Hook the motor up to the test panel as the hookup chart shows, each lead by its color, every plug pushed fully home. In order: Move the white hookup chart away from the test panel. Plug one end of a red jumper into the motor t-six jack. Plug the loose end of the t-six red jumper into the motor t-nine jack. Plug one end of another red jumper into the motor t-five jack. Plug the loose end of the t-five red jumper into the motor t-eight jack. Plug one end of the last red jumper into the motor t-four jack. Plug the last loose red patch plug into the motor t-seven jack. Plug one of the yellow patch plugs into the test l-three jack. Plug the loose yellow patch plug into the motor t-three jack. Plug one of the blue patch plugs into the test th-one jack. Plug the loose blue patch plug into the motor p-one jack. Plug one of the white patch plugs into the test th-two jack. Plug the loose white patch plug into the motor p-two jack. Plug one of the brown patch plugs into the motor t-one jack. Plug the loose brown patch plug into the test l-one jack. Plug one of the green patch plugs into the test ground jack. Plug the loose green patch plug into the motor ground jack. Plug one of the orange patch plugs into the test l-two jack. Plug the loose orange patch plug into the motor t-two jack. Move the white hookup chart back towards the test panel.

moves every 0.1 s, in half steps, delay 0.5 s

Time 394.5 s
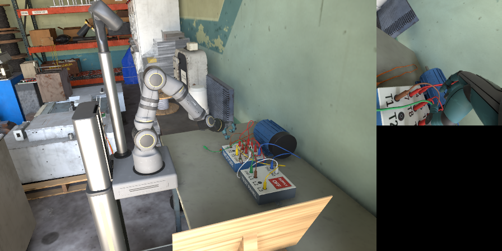C524 R548657558534591522568459562018t514518591i514560591m505537562e466567515

R421594559514506563500
R444590537508506544500
R463582522506504528500
R480564509
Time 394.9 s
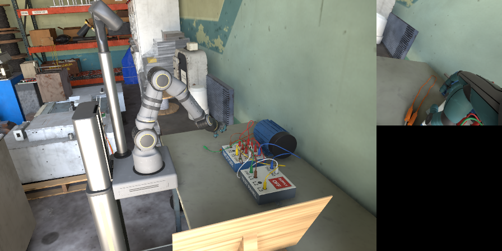C524 R534666575501591542580475554018t514518591i514560591m505537562e472570519

R492546502
R498528500
hold
hold
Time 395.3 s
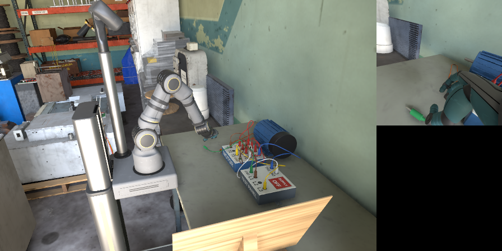C524 R521679585474583549586497550018t514518591i514560591m505537562e482576523

hold
hold
R500508504500502500500
R498520508500504500500
